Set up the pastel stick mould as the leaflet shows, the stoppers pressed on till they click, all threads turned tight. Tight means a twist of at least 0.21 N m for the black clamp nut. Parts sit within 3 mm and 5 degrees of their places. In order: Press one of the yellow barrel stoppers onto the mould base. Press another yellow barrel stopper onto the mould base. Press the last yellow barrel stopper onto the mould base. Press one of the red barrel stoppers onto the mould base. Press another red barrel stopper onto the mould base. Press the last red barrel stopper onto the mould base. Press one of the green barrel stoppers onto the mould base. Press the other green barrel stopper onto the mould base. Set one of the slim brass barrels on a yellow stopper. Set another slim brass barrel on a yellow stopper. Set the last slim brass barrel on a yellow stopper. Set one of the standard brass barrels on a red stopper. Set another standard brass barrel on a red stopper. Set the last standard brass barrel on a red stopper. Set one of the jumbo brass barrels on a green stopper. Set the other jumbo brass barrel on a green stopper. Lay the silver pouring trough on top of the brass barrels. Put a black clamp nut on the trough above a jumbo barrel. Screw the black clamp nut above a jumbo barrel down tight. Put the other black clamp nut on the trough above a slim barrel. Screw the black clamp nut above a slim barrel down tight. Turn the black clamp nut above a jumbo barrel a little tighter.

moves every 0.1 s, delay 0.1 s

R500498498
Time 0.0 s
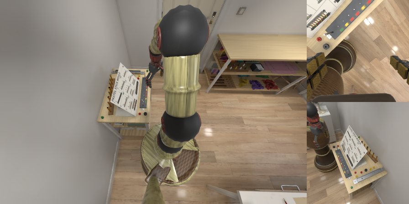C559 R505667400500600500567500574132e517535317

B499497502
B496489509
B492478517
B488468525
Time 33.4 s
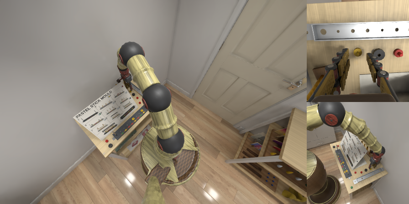C560 R442723426501600499574499433039e479580360

R500498499
hold
hold
hold
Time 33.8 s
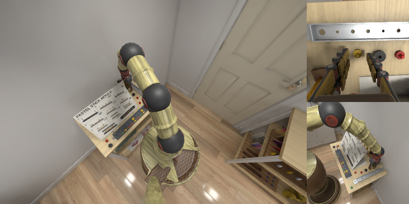C560 R441724427500600500574500433039e478581361

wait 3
R499506498
R499515498
R499520498
R500517499
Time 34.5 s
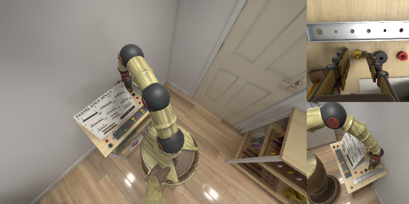C559 R441729427500600500574500433039e477583362

R501510498
hold
hold
R500498499500500500461
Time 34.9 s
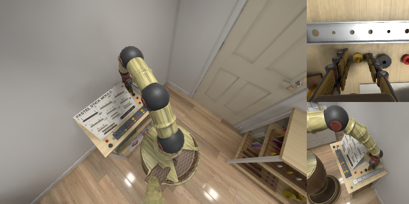C560 R441733426500600500574500433039e477587363

hold
hold
hold
hold
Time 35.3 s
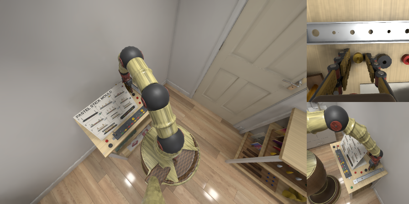C560 R441733427500600500574500433030e477587364

hold
hold
hold
hold
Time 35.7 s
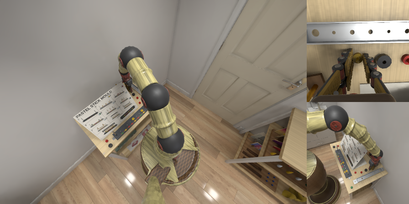C560 R441733427500600500574500433021e477587364

hold
R500497498
R500493498
R500489499
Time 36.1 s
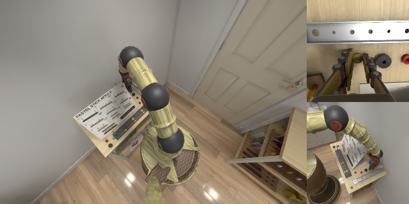C560 R441732426500600500574500433021e477587363

R500483499
R501481499
R500485499
hold
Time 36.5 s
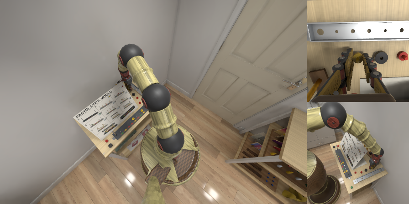C559 R441726426500600500574500433021e478583362

hold
hold
R500486498500501500500
R500473497500502500500
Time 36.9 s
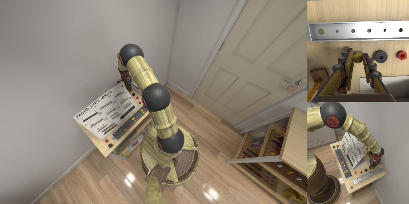C560 R441726426500600500574500433021e478582361

R500456495501505500500
R503450490500507500500
R510451481500507500500
R520460471499505500500
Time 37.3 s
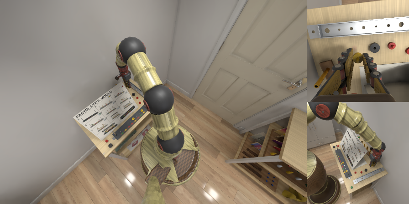C560 R442709424500600501569501428021e481572356

R530474463499503499500
R535485460
R537495457
R536498456499499500500
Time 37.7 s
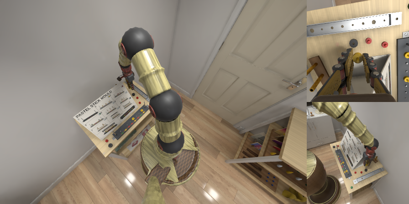C559 R453700410500600501566501425021e488558344

R532501452
R525503450499498500500
R510508448499498499500
R495513448499498499500
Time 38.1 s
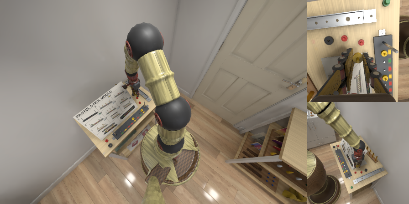C559 R465701391499600501568501426021e495550334

R483517450500498499500
R478519451500498500500
R477519452499498501500
R478518452499498501500
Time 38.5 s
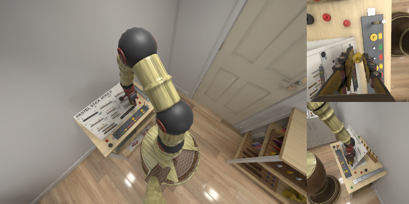C559 R458709370501600501570500428021e491550327

R479518452499498501500
R479518452499498501500
R478519452499498501500
R477519453500498501500
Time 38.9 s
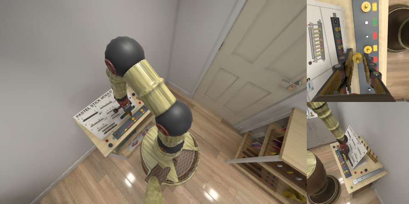C559 R449717351501600500572500430021e482552322

R478518454500498501500
R480518456499498501500
R484515465499498501500
R489511476
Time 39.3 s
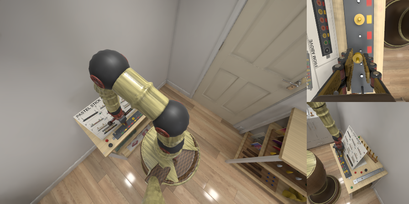C559 R440725333501600501574500433021e471557315

R495504488
R499500496499500501500
hold
Re494499506
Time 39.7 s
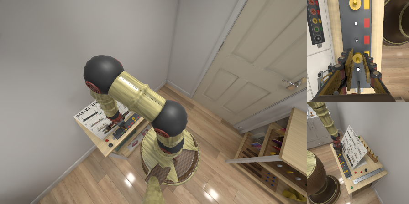C559 R437727328501600500574500433021e468559312

hold
hold
R501501500
R502503500
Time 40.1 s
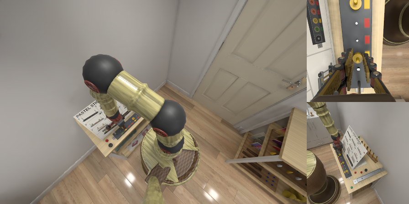C559 R437727328501600500574500433021e467559313

R502504500
R501504500
hold
hold
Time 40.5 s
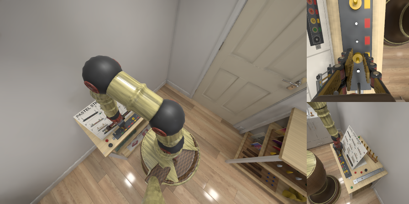C559 R437729328501600500574500433021e465560313

R501499500
hold
hold
R501501500
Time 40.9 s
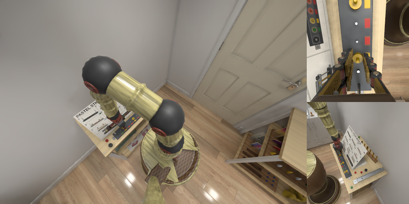C559 R437729328501600500574500433021e465561313

R501503500
R501505500
R501506500
R501506500
R501507500
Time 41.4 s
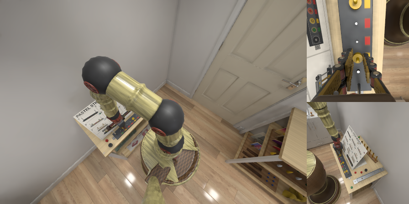C559 R437730329501600500574500433021e464561314

hold
hold
R501503500
R501499500
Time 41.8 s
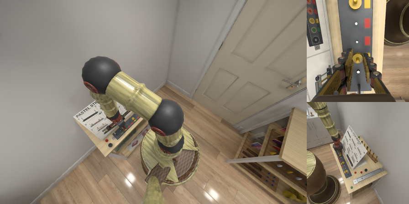C559 R436730329501600500574500433021e464562314

R501498500
R501496500500500501500
hold
hold
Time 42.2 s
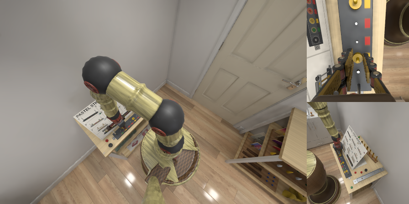C559 R437730328501600500574500433021e465561314

hold
R501497500
R501498500500500500515
hold
hold
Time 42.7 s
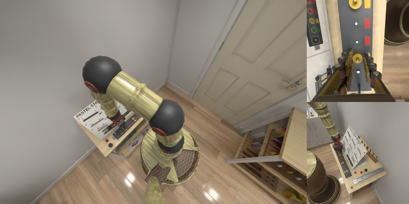C559 R437730328500600500574500433021e465561314

hold
hold
hold
hold
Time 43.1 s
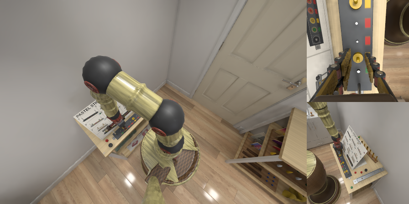C559 R437730328500600500574500433035e465561314

hold
R501497499500500500497
R500487499
R498474498501500501500
R495460496
